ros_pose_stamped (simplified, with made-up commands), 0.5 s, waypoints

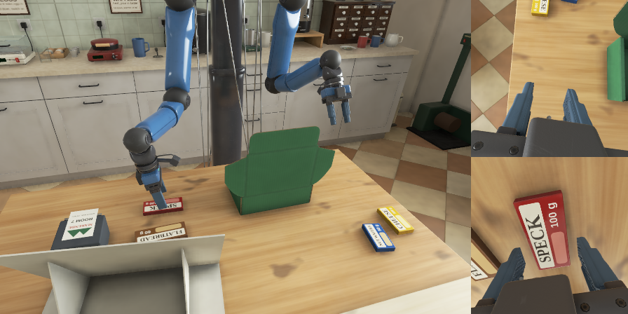R 469 -363 45, 1 21 -98, -100 4 0, 72. L 405 304 224, 53 5 -85, -10 -99 -11, 42. Base. Camera 1283 -341 683, -82 23 -52, 26 97 2
right_pose: {position: {x: 0.4686, y: -0.3627, z: 0.0452}, orientation: {x: -0.688, y: 0.718, z: 0.072, w: 0.074}}
right_gripper: {position: 0.0722}
left_pose: {position: {x: 0.4049, y: 0.3043, z: 0.2238}, orientation: {x: -0.959, y: 0.063, z: -0.273, w: 0.041}}
left_gripper: {position: 0.0425}
base: {forward: 0.0000, left: 0.0000, turn_left: 0.000}

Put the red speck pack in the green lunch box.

right_pose: {position: {x: 0.4677, y: -0.3619, z: 0.0174}, orientation: {x: -0.686, y: 0.720, z: 0.071, w: 0.077}}
right_gripper: {position: 0.0653}
left_pose: {position: {x: 0.4050, y: 0.3041, z: 0.2238}, orientation: {x: -0.959, y: 0.063, z: -0.272, w: 0.042}}
